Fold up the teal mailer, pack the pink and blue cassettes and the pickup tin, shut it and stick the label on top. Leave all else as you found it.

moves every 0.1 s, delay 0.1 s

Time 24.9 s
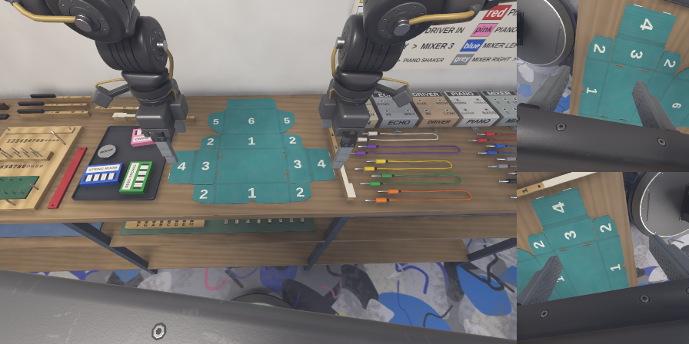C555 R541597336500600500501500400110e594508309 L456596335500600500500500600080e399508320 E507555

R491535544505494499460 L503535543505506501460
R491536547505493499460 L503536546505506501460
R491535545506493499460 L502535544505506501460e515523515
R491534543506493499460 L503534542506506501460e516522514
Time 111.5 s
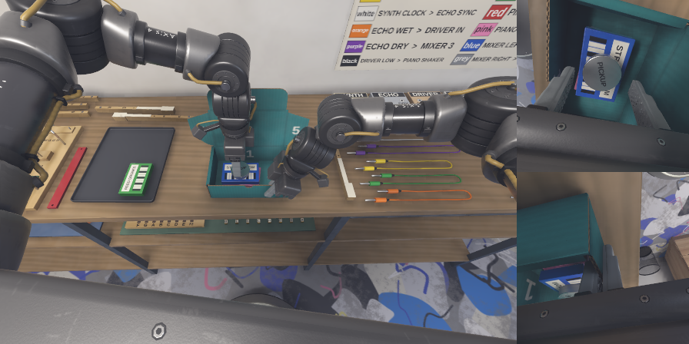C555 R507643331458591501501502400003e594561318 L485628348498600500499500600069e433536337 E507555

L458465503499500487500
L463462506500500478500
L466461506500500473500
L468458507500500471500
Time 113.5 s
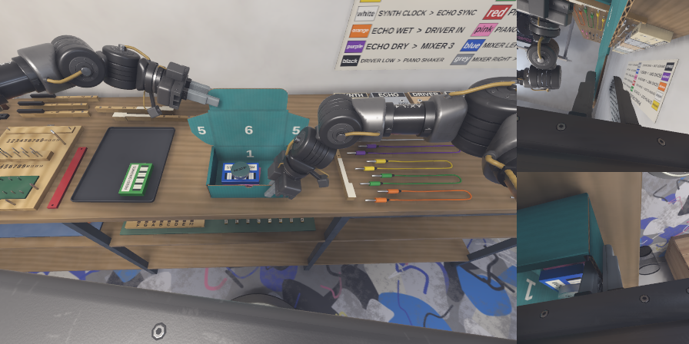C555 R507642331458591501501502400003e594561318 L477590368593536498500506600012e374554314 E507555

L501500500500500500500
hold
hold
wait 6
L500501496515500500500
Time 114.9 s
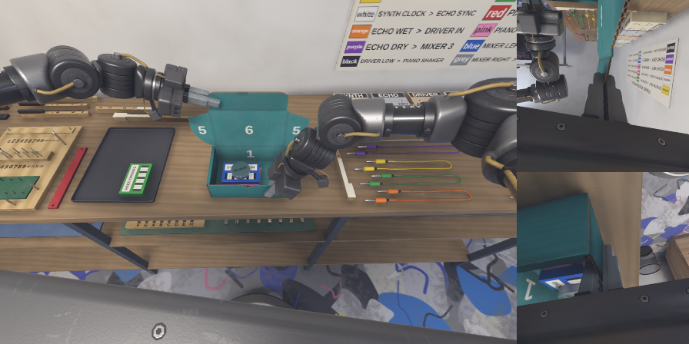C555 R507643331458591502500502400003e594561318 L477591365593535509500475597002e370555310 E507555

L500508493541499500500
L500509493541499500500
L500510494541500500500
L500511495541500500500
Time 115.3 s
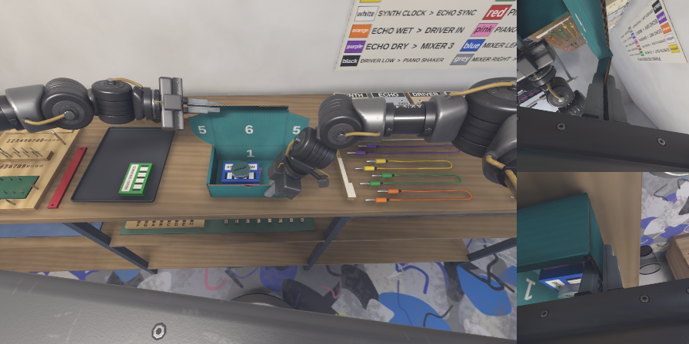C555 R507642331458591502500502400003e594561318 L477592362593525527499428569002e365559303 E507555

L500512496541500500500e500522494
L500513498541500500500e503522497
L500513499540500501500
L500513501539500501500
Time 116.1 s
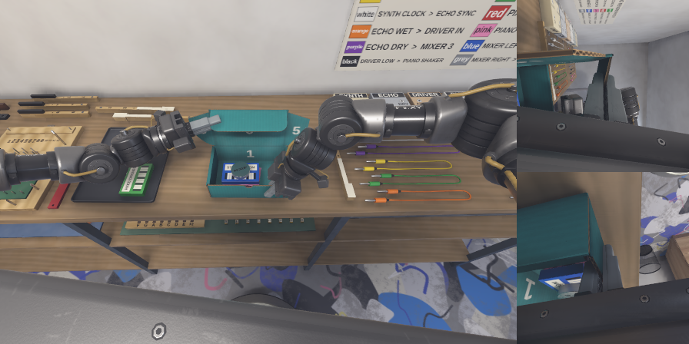C555 R507643331457590502500502400003e594562318 L477600360593490535500403474002e368578301 E507555

hold
hold
hold
L500499499484499500500e494488500
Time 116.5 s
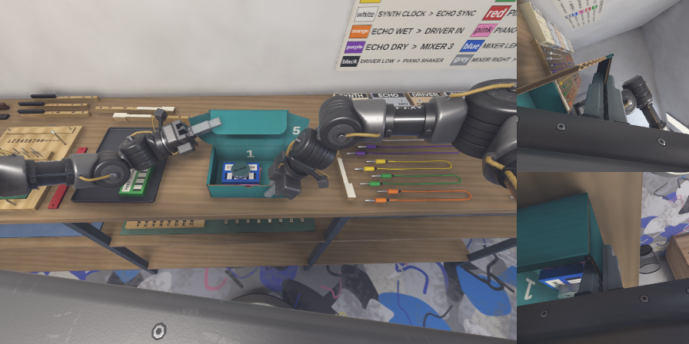C555 R507643331457590502500502400003e595562318 L477602361593481531500415447002e371582302 E507555

L500495498468499500500
L500492498459500500500
L500492498458500500500
L500491500458500500500
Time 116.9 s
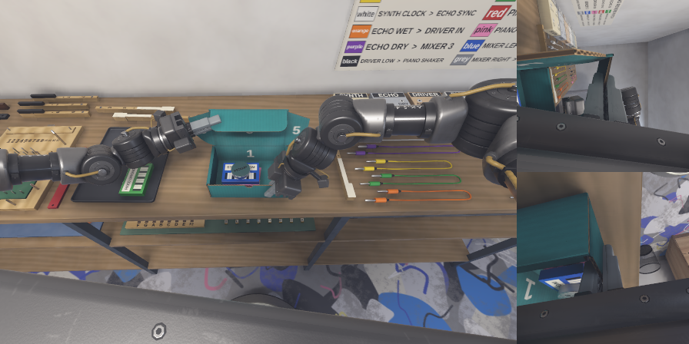C555 R507643331457590502500502400003e595561318 L477600360593492536500403477002e367576301 E507555

L500491501460501500528
L500493501466501500500
R500500500500499500533 L500495501475500500538
R501500500 L500497501485500500500
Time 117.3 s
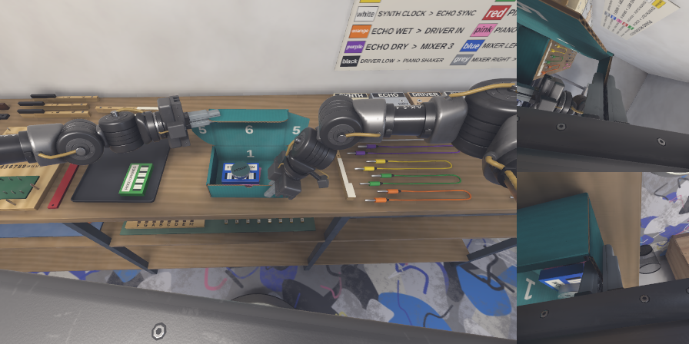C555 R507643331457590502500502400003e594561318 L477596360593511536500404529003e364567301 E507555

R501498500500500500537 L497496500493501500500
R504493501 L481496493
R507485501500500500500 L463493487
R513471500 L452492483
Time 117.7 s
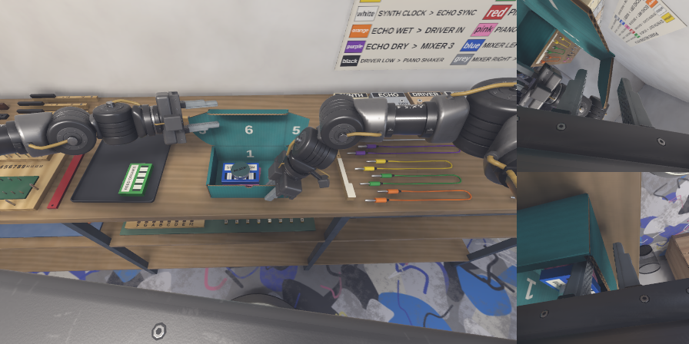C555 R507642331457590502500502400026e595561318 L476595360593516533500410543040e362564299 E507555

R519460499500500501510 L452493485498499500510
R530460506500500506500e539475485 L464501494486498502500e485483477
R539467514499499511500 L479509506473498504500e496485496
R545472521499499516500 L489515515463497506500
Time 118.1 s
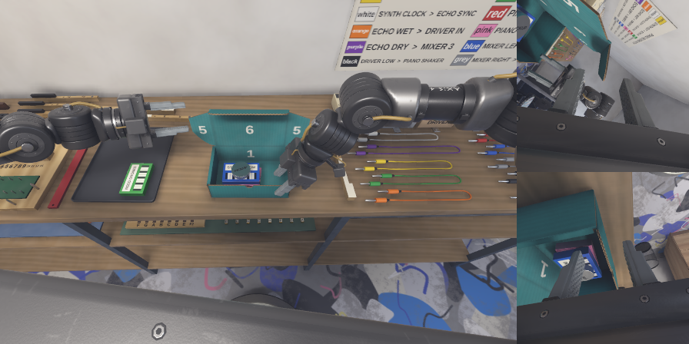C555 R514630331457590502500502400050e605552315 L459593354593517534500411545045e353559285 E507555

R547475524499500518500 L493518518458496507500
R546476524498500519500 L492518517457495507500
R541475526499500518500 L491518515457495507500
R526476536499500518500 L490517515457496508500
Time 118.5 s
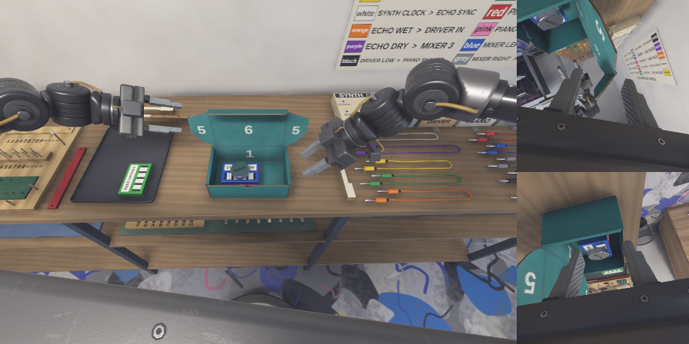C555 R532618340436577500500501400050e625552302 L452599360589541522502449586050e356555292 E507555

R511477548500500517500 L492515515459496507500e528487538
R501478555500500517500 L495510510473497505500e520492525
R498479554500500515500 Le509496511
R498486534500500510500 L499502499498500501500
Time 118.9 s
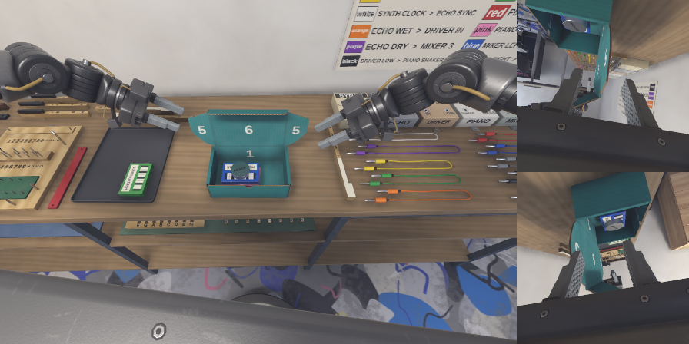C555 R539609357420560500501500400050e626554301 L449605365584554502499498600050e365551304 E507555

hold
hold
R501500500
hold
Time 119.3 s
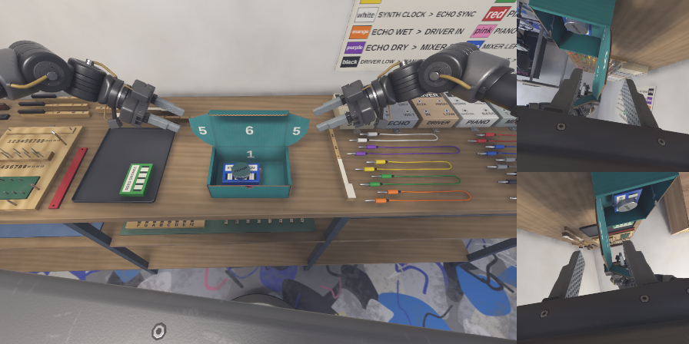C555 R539606366415553499501500400050e622555305 L450606365584555501499500600050e366552305 E507555

hold
hold
hold
R499500499
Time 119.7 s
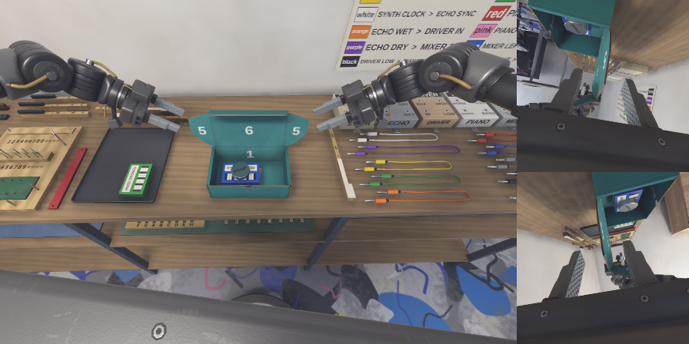C555 R539606366415553499501500400050e622555305 L449606365584555501499500600050e366552305 E507555

R499500500 L500500500
L499500500
hold
hold
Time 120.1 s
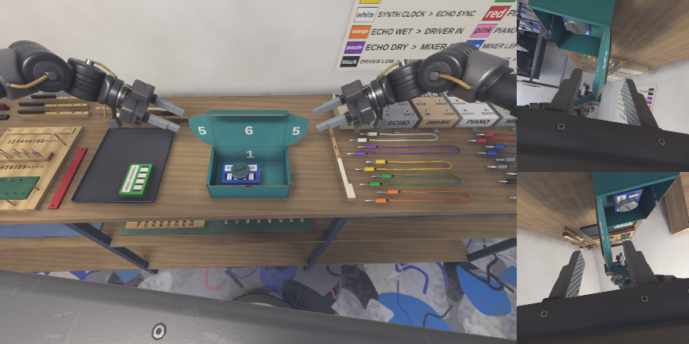C555 R539606366415553499501500400050e622555305 L449606365584555501499500600050e365552305 E507555

hold
R490506500 L511506500
R480513500 L521513500
R473517499500501500500 L528517501
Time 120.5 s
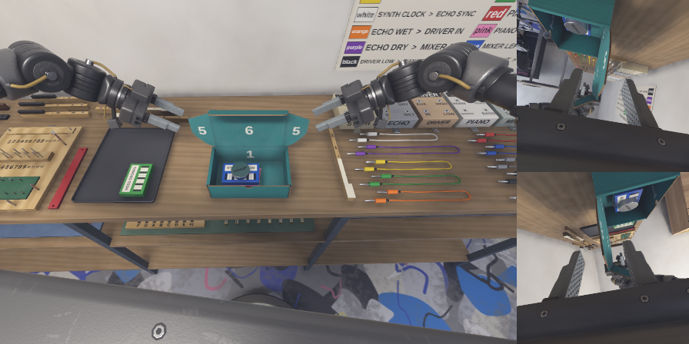C555 R538606366415553500501500400050e621556306 L450607366584555501499500600050e366552306 E507555

R473517500 L527517502500501500500
R473516499 L527517501
R474516499500500500460 L526516500500501500460
R483511499500500500460 L517510500500500500460
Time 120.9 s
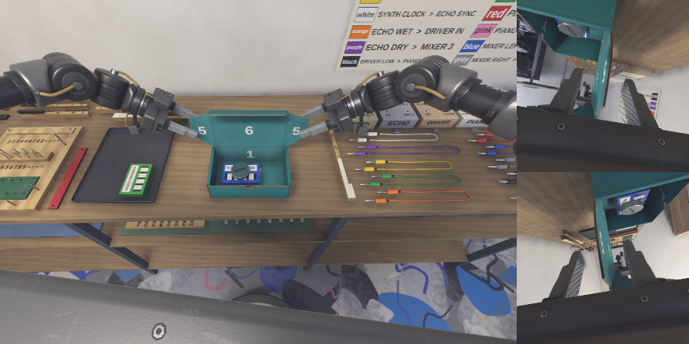C555 R527613366415553500500500400050e616561308 L461613366584555500500500600050e371557311 E507555

R493505500500500500460 L507504500500500500460
R500500500500501500467 L501500500500500500463
hold
hold
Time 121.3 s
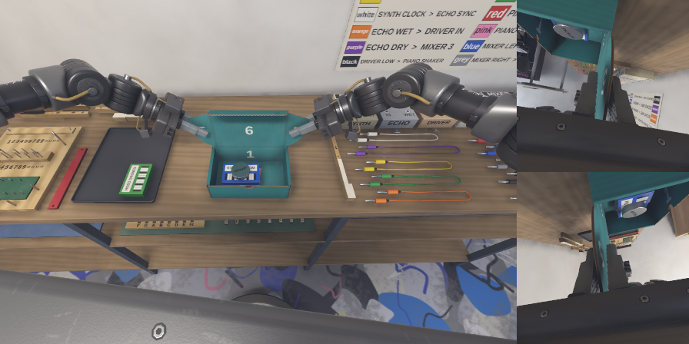C555 R523616366415553500500500400004e613564309 L465616366584555499501500600010e374559313 E507555

hold
hold
hold
hold
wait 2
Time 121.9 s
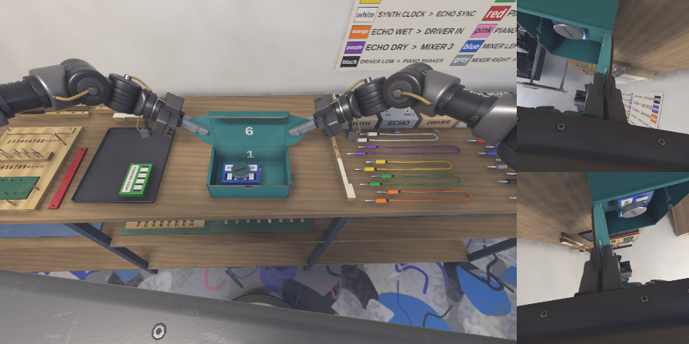C555 R523616366415553501499500400002e613564309 L465616366584555499501500600002e374559313 E507555

R500500500500502500500 L500500499500497500500
R499500498500513500500 L500500498500486500500
R499500496500525500500e530518477 L501500496500475500500e477507476
R498500494501533500500e531521474 L501500495500467500500e476508474
R498500495500535501500e522520478 L502500495500465500500e482508479
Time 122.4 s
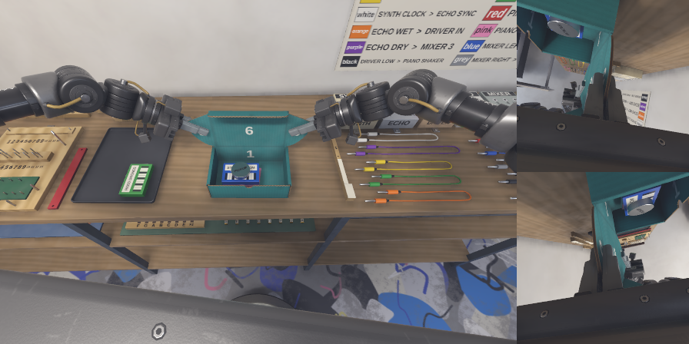C555 R523616365417554514484500401002e619567305 L465616365582555513484500599003e369560308 E507555

R497500497500536501500e512519485 L503500496500464499500e490508486
R497500497500536501500 L503500497500465499500
R496500496500535501500 L504500497499465500500
R496500497500534500500 L504501497499466500500
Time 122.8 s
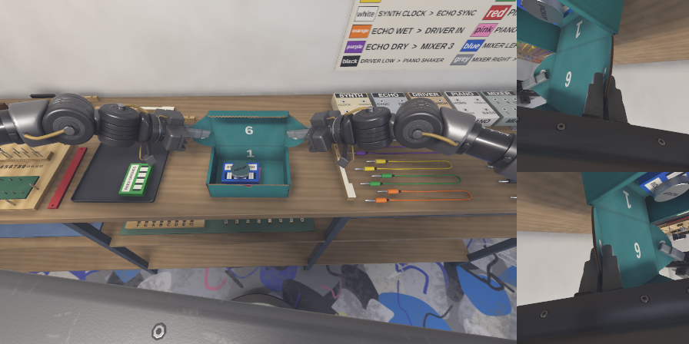C555 R522615364432553551440500420002e625573299 L466615364567555550441500581002e364562302 E507555

R496500498500531500500 L504501497499468500500
R496501499500529500500e466504522 L504502498499471500500
R497500499501522500500e468500520 L503501499500478500500
R498500500501512500500 L502500501500489500500
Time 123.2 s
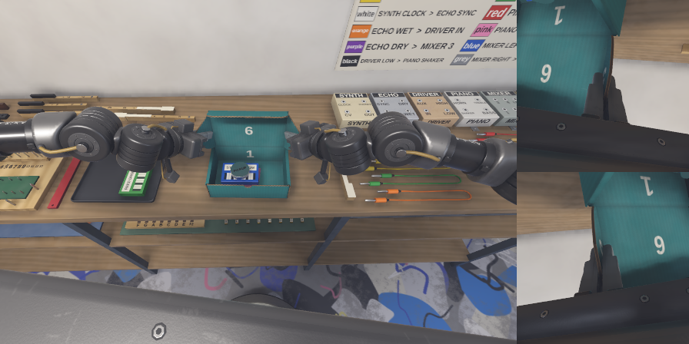C555 R521615363461553575411500454002e616577304 L467615362539555574412501547003e373565311 E507555

hold
hold
L500501500500500500500
hold
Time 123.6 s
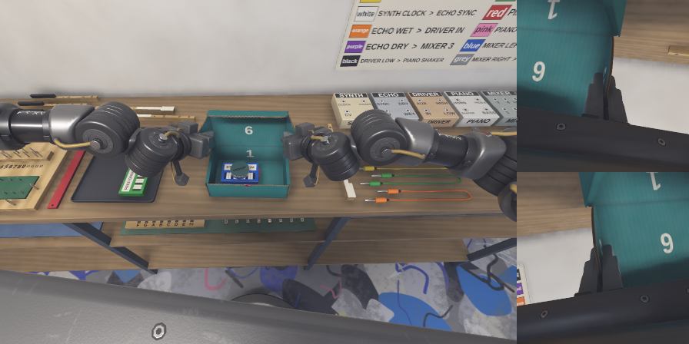C555 R521615362469553579407500463002e611577307 L467615363532555577407500538002e378563316 E507555

hold
R501501501500490500500 L500502500499510500500
R502501501500479500500 L499501501499520500500
R502501502500472500500 L498501501500528500500
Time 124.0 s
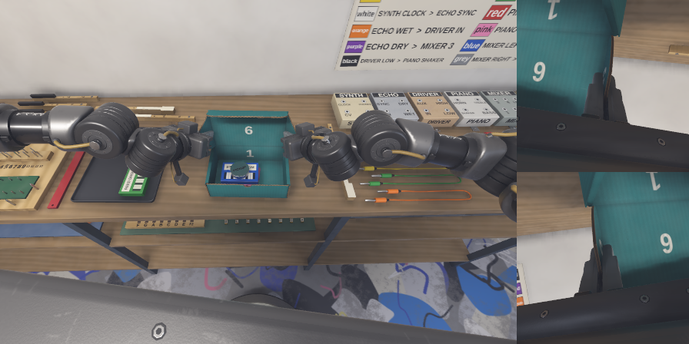C555 R521615363466553578408500460002e612577306 L467615363534555576409500541003e376565314 E507555

R502501503500468500500 L498501502500532500500
R503501503500467500528 L498501502500533500528e482489482
R502500502500476500500 L499501501500525499500
R502499500500488500533 L499500499500513499533
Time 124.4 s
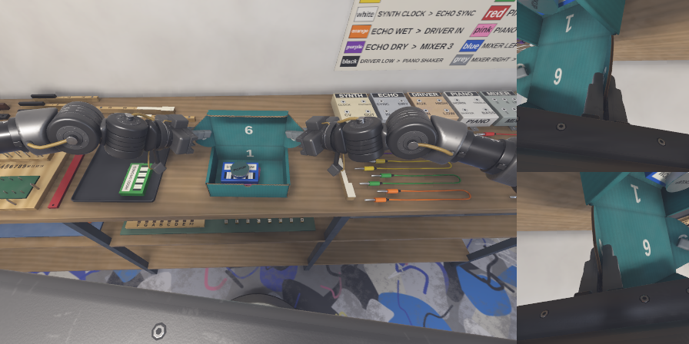C555 R522615364437553557433500426002e624574300 L466615364562555556433500574003e365564303 E507555

R507495497500496500500 L494496496500505500500
R514489491500498500500 L486489492500502500500
R524482484500498500500e523484484 L476481485500502500500
R530480483500495501512e526482480 L470480484500505500512
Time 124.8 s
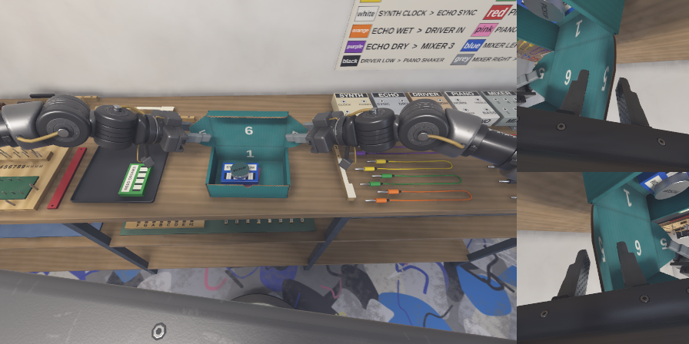C555 R525614362431553549443500418035e627572297 L464614362569555547443500582036e362562299 E507555

R530488496501486502500e520485484 L470488496501514498500
R524500511501476503500 L476499511501524497500
R513509524501470504500 L487509523501530496500
R501514527501469504500 L500514526501531496500
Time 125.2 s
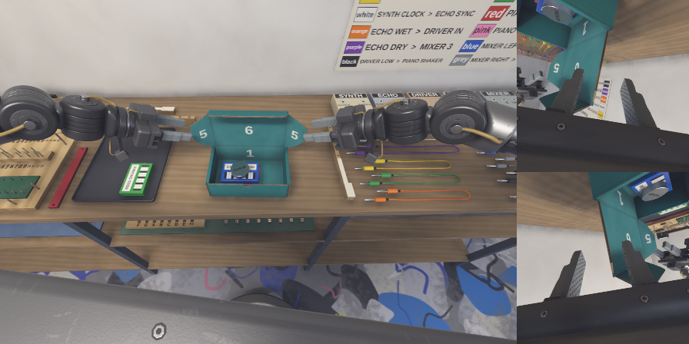C555 R534608360424551540453500412047e635566293 L454608360575553539454500589048e356558293 E507555

R487514522501472503500 L513515523500528497500
R479510514501476502500 L521511515500524498500
R477505498500486501500 L523505498500515499500
R480501486 L521501485
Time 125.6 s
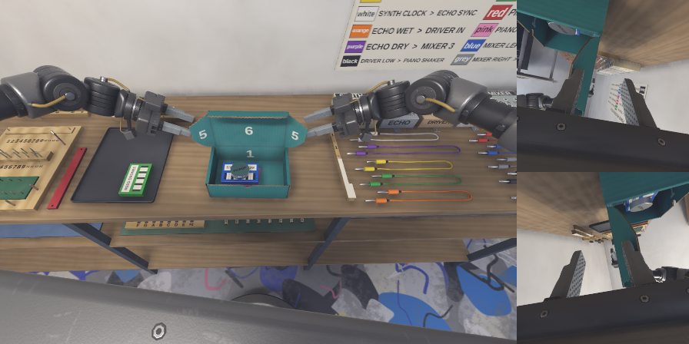C555 R532614368412547505495500400047e619564305 L456614368587549504495501600048e369560307 E507555

R479499480500499500500 L522499479e498501497
R476498483500500500494 L525498483501500500494e501501501
R472500491 L527499491e506502505
R470501498500500500486 L529500498500500500485e511504510
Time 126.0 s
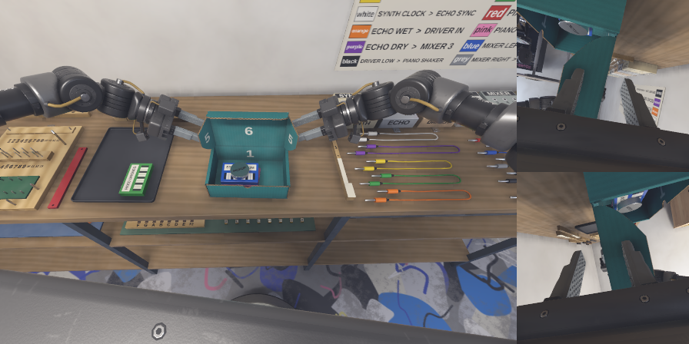C555 R524614363412547500500500400047e617566307 L464614363587549499501500600048e370560310 E507555

R470500502 L529501502e514505512
R473500503500500500486 L527500502500499499487e514506512
R481499504 L520500503e511504509
R487500504500501500490 L514500503500500500490
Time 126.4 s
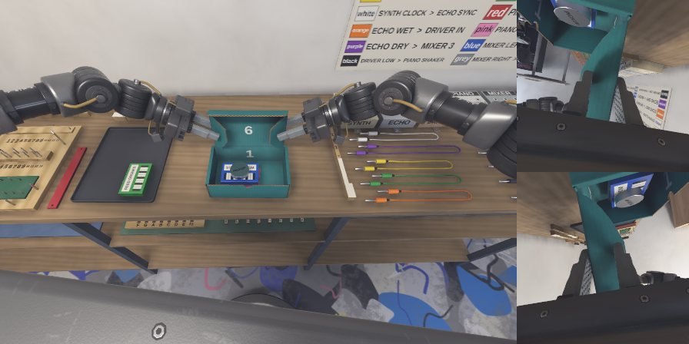C555 R514614362412547500500500400028e611567310 L474614363587549499501500600027e375561314 E507555

R494500504500501500480 L506500504500500500480
R498500504 L503500504
R499500503
R499500503 L501500503
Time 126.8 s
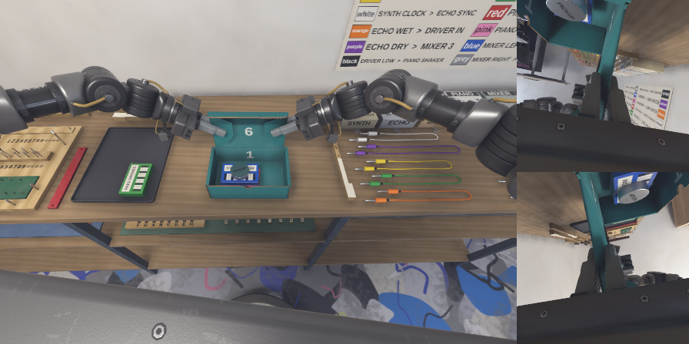C555 R510614364412547500500500400008e608567312 L478614364587549499501500600008e378562316 E507555

R499500503 L501500503500499500500
R499500503
L501500502
hold
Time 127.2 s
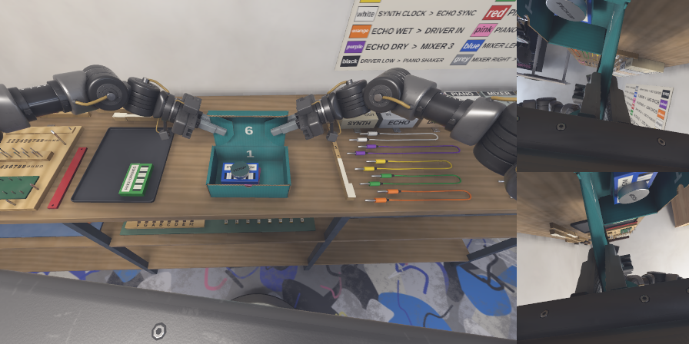C555 R510614365412547499500500400008e607567312 L478614365587549499501500600008e378562316 E507555

hold
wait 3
R498500501500501500514 L501500500500499500515
R498500499 L501500498
R499500496500501500538 L501500496500499500538
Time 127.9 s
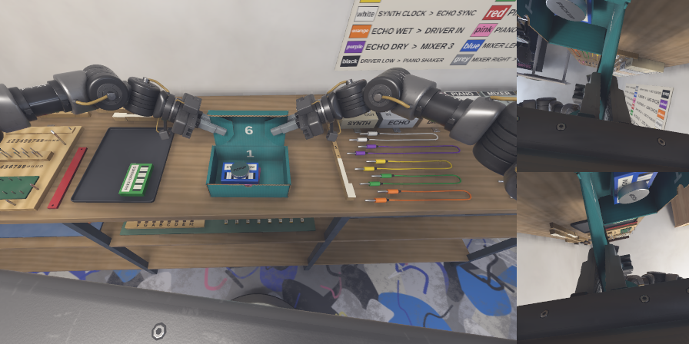C555 R510614365412547499501500400008e607567312 L478614365587549499501500600008e378562317 E507555

R500500493 L499500493
R501500491501501500537 L500500491500499500530
R500500490 L500500490
R500500489500500500523 L500500489500500500520
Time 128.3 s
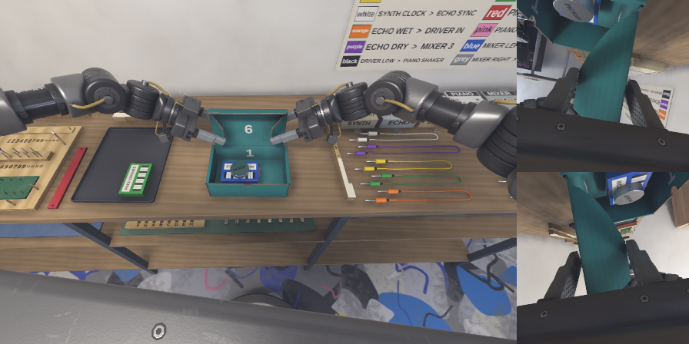C555 R510614362412547501500500400064e609568311 L479615362587549499500500600066e377562315 E507555

R500500490 L500499491
R501500492 L500499492
R501500494 L500500494
R502499495 L498499494
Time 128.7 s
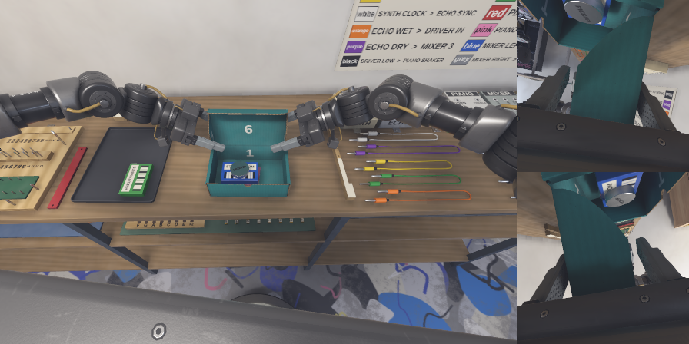C555 R510614359412547500500500400080e612569309 L479614359587549499500500600080e375563314 E507555

R511494496 L488494497
R522488498e517489492 L477488499
R530483500e521485490 L470484500
R531483499e521485488 L470483499
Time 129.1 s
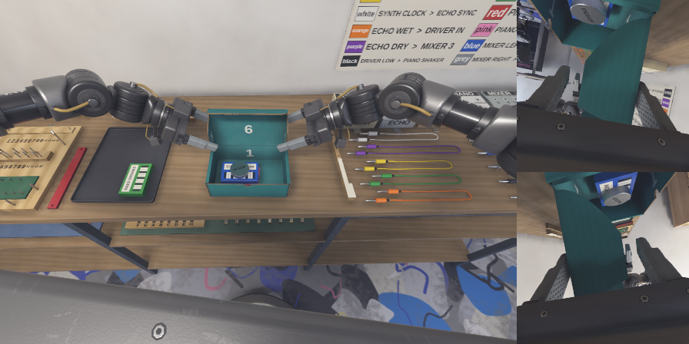C555 R514612358412547500500500400080e615567307 L474612358587549500500500600080e372561311 E507555

R531483500e519487489 L470483499
R529485500e517489489 L471485500
R519490500e511492493 L481490500
L492496500
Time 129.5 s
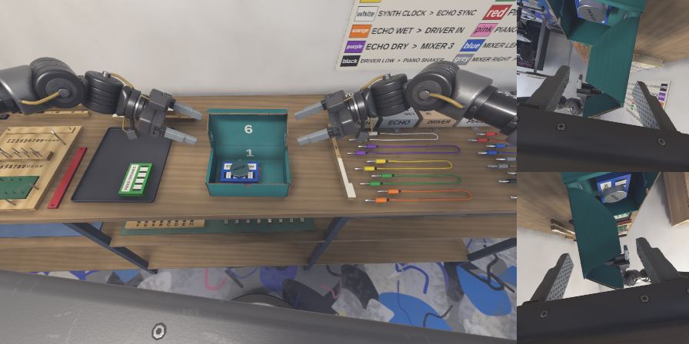C555 R527605358412547500500500400080e623562303 L461605358587549500500500600080e366557305 E507555

R501500500
hold
hold
hold
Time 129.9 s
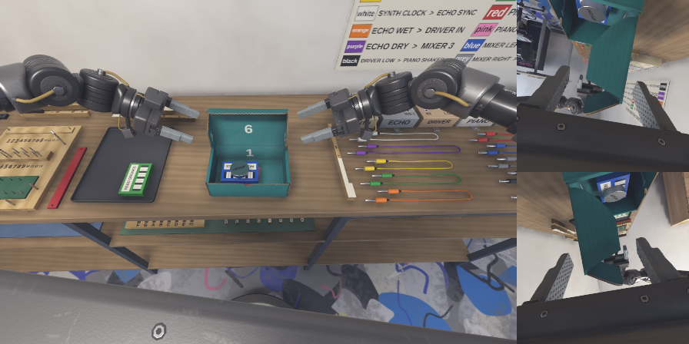C555 R528605358412547500500500400080e624561303 L460605358587549499501500600080e365556304 E507555

hold
R501500500 L501499500
R501500500
hold
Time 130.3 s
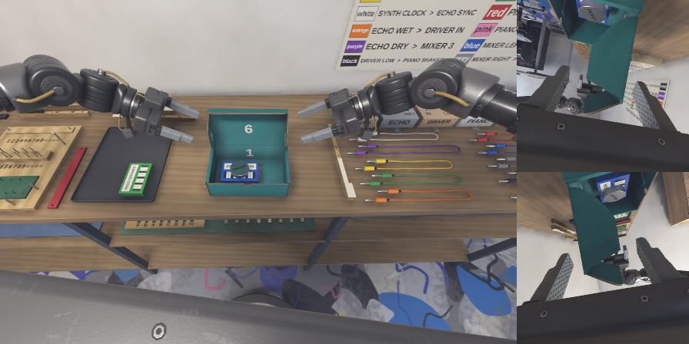C555 R528605358412547500500500400080e624561303 L461605358587549499501500600080e365556304 E507555

hold
R500480500500501491479 L489508514515512499460
R501462501500501482462 L480517528529524498460
R497450503500500477500 L477523534538531496460e528493531
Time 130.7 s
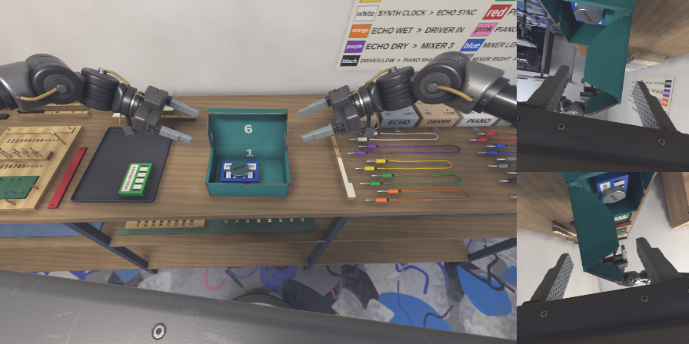C555 R528600358415553501499500400080e624559303 L458606361587548497510489599080e365556305 E507555

R491458503499500477500 L483524529539531495460
R476469504500500479500 L494524520540530493460
R462480504500500481500 L505524512541530492463
R452488505500500482500 L511525508540530491500
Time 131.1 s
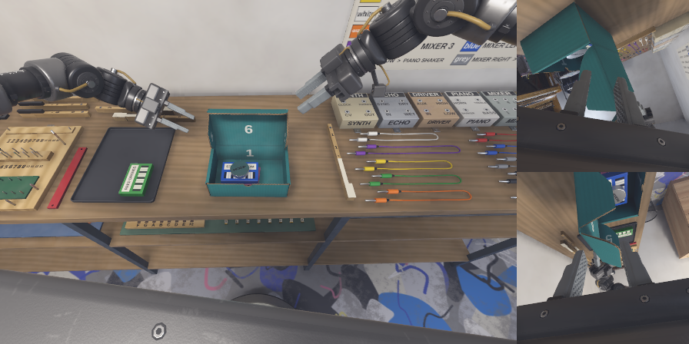C555 R524586359432573501499500400042e614535309 L453615371587547486540446574030e377554316 E507555

R448489505500500483500e426462518 L512526508540530490500
R450495507500500487500 L511526508540530490500
R454501508500500491500 L512526506538528490500
R457505509500500494500 L521525502527520493500
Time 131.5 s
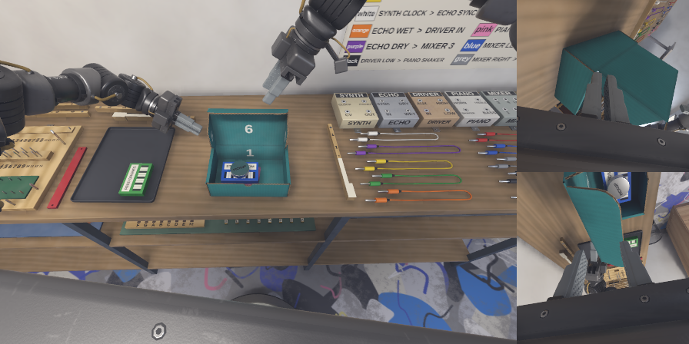C555 R503582361450587500499500400042e587522317 L458625374585546474549413507005e391558325 E507555

R457505510500500496500 L530525498514511497500
R456506510500500496500 L535523496505504499500
R457506509501500496500 L534521495
R472504506 L531516493
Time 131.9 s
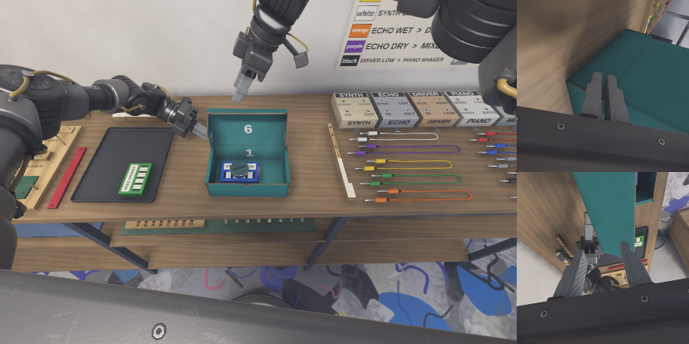C555 R488584365455589500499500400042e563520318 L467634374583547471544412484005e401564329 E507555

R489501502 L528510493
R501499501 L527507493
L526506493
L516504495
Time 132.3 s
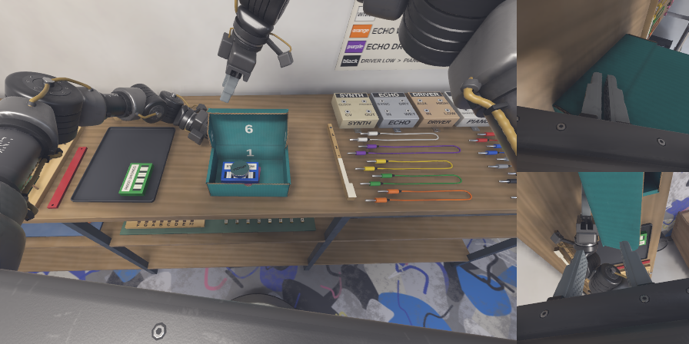C555 R481585366458591501499500400042e553521318 L479639372583547471544412483005e406568331 E507555

hold
hold
L500500500
hold
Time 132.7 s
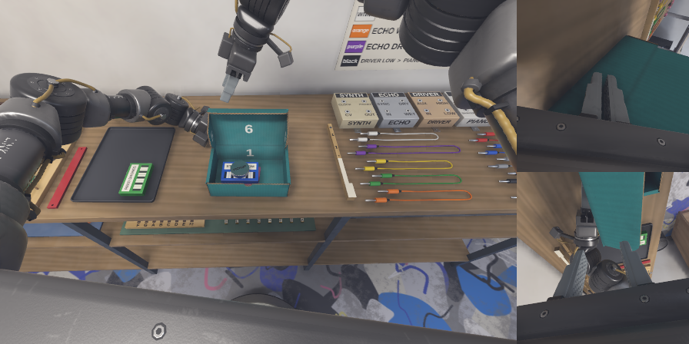C555 R481585366457590501499501400042e553521318 L483640370583547471544412484005e407568331 E507555

hold
hold
R500500500
hold
